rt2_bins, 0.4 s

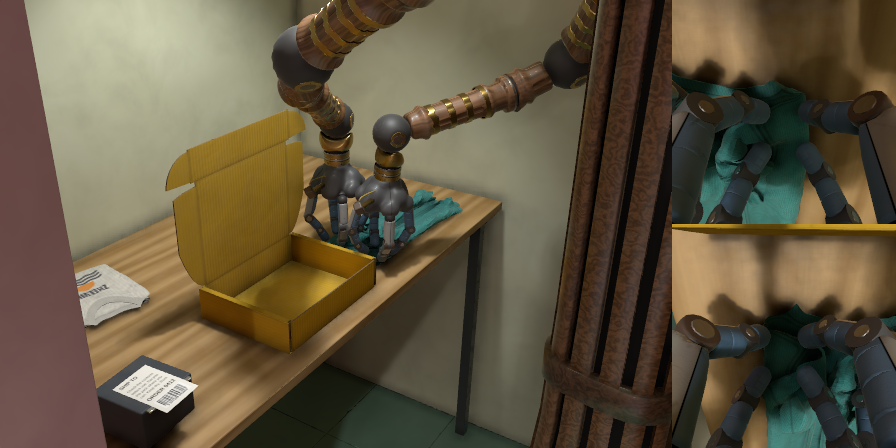R 547 -112 34, 9 2 -100, 82 -57 7, 44, tips 0 -31 179, 32 0 179, 0 32 179, -32 0 179. L 667 -103 34, -2 0 -100, 57 82 -1, 44, tips 0 32 179, 32 0 179, 0 -32 179, -32 0 179. Base. Camera -461 1039 829, 64 -64 -43, -71 -70 -1

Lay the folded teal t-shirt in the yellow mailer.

0 128 128 125 127 130 128 197 128 128 128 128 128 128 128 128 128 128 128 128 128 128 126 128 128 128 197 128 128 128 128 128 128 128 128 128 128 128 128 128 128 128
